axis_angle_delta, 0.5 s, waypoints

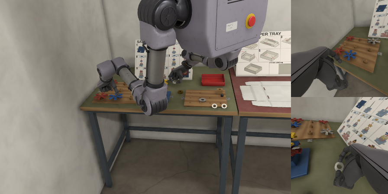R 564 -225 806, -9 39 -92, 99 13 -4, 13, tips 15 26 108, 22 64 109, 5 44 68, -11 40 61, -27 38 55. L 519 232 922, 3 -33 -94, -99 -16 2, 36, tips 15 -11 124, 24 -82 125, 5 -43 74, -11 -40 66, -27 -38 59. Base. Camera -588 647 1494, 77 -43 -47, -53 -84 -10

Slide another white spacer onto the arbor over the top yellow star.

right position: -2.1 6.0 10.0; rotation: 0.01 0.01 1.00 15.8; gripper: 0.0; thumb: 0.1 0.8 -0.3; index: -0.1 -0.9 -0.5; middle: 0.0 0.0 -0.5; ring: 0.0 0.1 -0.4; little: 0.0 0.1 -0.3
left position: 0.0 0.1 0.0; gripper: 3.6; thumb: 0.0 0.0 0.0; index: 0.0 0.1 0.0; middle: 0.0 0.0 0.0; ring: 0.0 0.0 -0.1; little: 0.0 0.0 0.0
base: 0.0 0.0 0.0
